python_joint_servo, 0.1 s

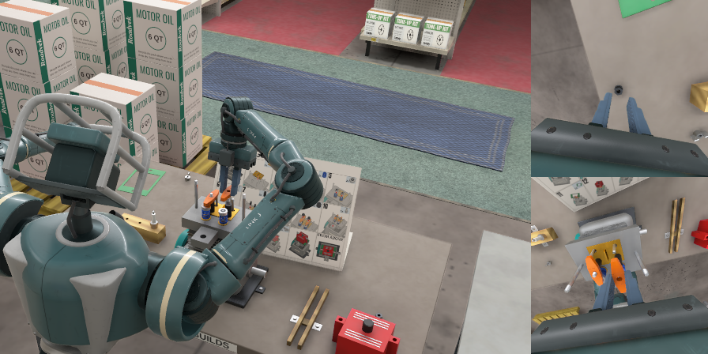R joints 123 26 -105 82 -51 101 -125, 442 -116 301, -20 0 -98, -1 -100 0, 19. L joints 94 52 -108 63 99 -77 -14, 548 433 59, 1 0 -100, -40 -92 0, 28. Torso joints 285. Base. Camera -722 -667 1165, 79 31 -54, 39 -92 5
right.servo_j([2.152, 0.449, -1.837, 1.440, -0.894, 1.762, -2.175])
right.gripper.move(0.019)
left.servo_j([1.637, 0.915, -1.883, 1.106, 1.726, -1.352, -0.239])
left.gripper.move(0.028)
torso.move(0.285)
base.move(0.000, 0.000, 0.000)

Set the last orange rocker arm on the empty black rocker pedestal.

right.gripper.move(0.000)
left.servo_j([1.632, 0.908, -1.881, 1.091, 1.729, -1.354, -0.246])
